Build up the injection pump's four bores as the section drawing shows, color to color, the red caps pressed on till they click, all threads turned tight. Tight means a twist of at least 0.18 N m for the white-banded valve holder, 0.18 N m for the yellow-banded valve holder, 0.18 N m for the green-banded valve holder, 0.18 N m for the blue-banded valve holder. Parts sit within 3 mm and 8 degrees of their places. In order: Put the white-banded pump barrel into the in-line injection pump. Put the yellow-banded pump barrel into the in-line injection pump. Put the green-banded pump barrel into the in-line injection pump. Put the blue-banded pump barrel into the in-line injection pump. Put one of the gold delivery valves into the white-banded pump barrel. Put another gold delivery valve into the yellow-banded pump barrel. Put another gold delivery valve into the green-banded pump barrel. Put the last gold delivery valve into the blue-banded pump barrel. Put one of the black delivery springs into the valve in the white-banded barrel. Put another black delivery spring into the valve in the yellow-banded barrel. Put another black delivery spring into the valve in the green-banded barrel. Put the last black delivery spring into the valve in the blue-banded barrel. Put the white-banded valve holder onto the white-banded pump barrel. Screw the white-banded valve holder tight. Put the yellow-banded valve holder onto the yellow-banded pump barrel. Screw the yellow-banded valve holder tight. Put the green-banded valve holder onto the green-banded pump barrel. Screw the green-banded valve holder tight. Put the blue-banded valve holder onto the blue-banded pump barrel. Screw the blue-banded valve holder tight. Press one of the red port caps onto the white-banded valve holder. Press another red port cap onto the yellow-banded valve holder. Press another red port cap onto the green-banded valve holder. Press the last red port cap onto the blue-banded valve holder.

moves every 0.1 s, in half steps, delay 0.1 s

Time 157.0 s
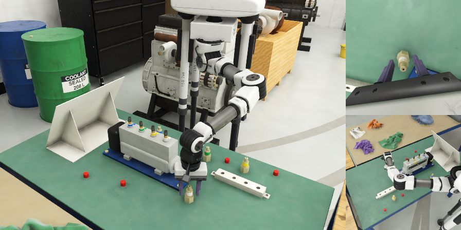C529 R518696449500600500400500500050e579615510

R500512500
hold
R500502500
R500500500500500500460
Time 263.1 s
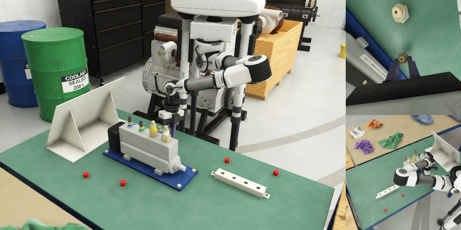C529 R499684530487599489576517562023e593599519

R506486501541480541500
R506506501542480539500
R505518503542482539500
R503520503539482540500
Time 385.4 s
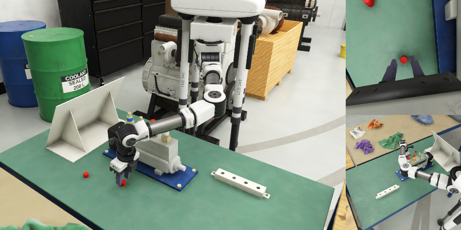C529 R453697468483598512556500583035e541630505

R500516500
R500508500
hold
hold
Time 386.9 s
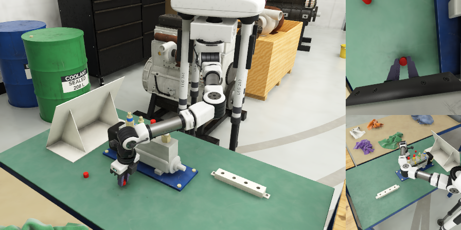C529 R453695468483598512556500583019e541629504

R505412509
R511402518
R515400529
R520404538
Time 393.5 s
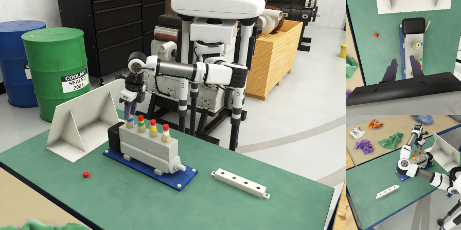C529 R454646499481598508534499594034e552602505

R419562461498452499500
R419562461498450499500
R417560460497450501500
R417562460497452501500
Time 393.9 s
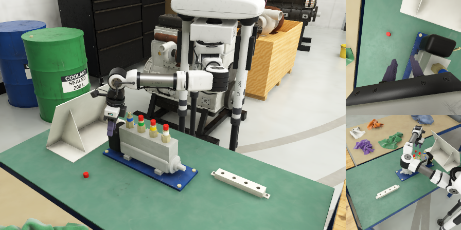C529 R437659490480598501498499600034e534605505

R419564461497454501500
R423568462499456502500
R435576468497458501500
R450586475498464499500
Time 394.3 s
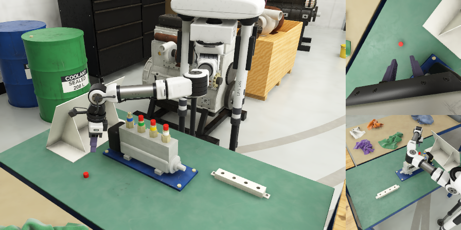C529 R420672482481598494465499594034e516612508

R470582484497474501500
R485570493497482501500
R497550497499490502500
R500532500
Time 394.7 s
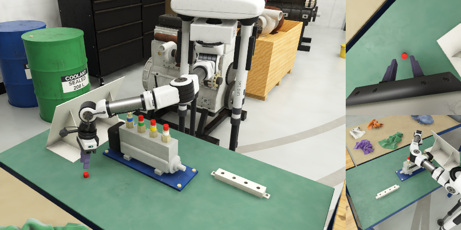C529 R414688479483598490449500586034e509620511

R501518498
R500508500
hold
hold
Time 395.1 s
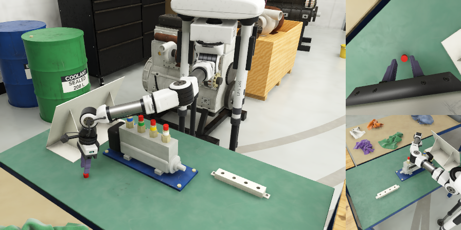C529 R414692479482598489448500586034e509621511

hold
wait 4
R499516502
R498532504
R499536502
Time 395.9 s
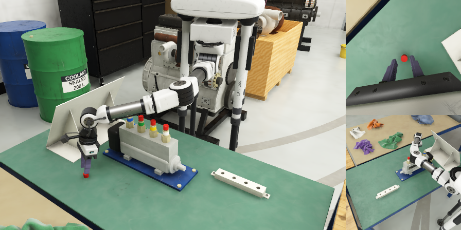C529 R414694479482598490448500586034e509623511

R500526500
R500516500
R500508500
hold
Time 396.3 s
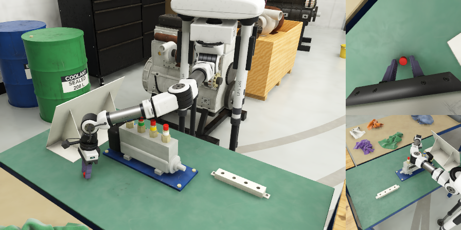C529 R413699479482598490448500586034e508625511

R500500500498500499465
R500500500
hold
hold
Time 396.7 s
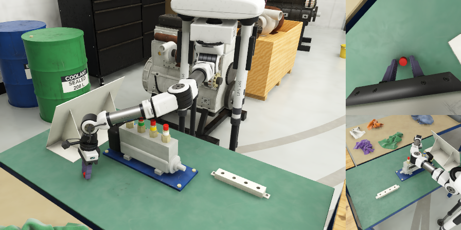C529 R413699479482598489448501586025e508625511

hold
hold
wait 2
R500482500
R502460501
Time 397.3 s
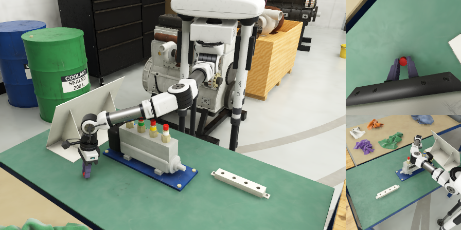C529 R414699479482598489448501586019e508624511

R505430504
R510410507
R519402515503500499500
R530404525
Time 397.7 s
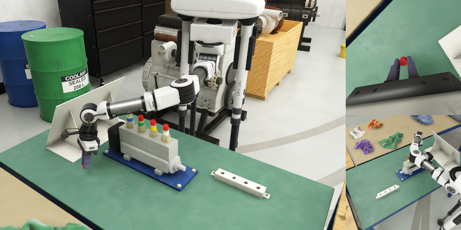C529 R415683481482598489448501586019e513614509

R541410534
R553418542
R561428548
R565436554
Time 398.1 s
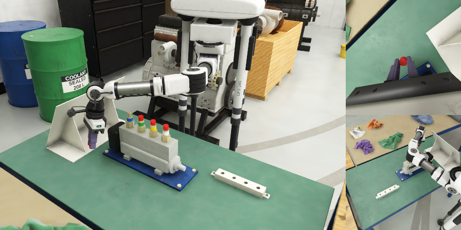C529 R425664489482598489449500586019e526603506

R569442556
R571442557
R571442557
R571444557
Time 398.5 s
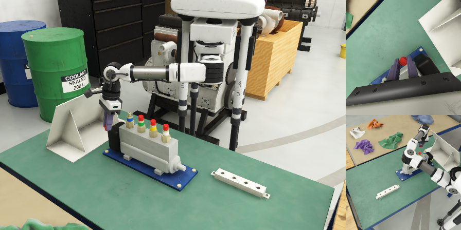C529 R440651501482598489449501586019e541593507

R571444557502500501500
R568448553
R558464546
R543486535
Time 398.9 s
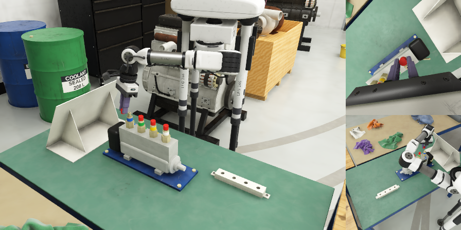C529 R455640513482598489449500586019e555586509

R524506520
R507518508
R501516503
R500508500
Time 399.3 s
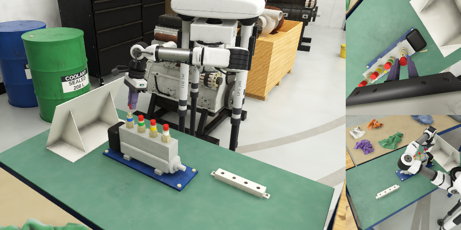C529 R459641517482598490448500586019e558587510

hold
hold
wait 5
R498502499
R495504497
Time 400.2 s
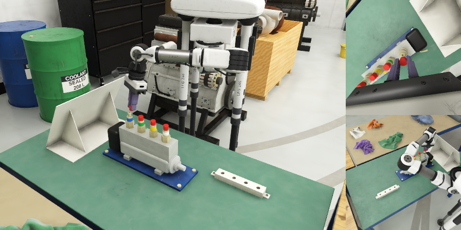C529 R459642517482598489449500586019e558587510

R491504496
R490504493
R492504494
R494506495
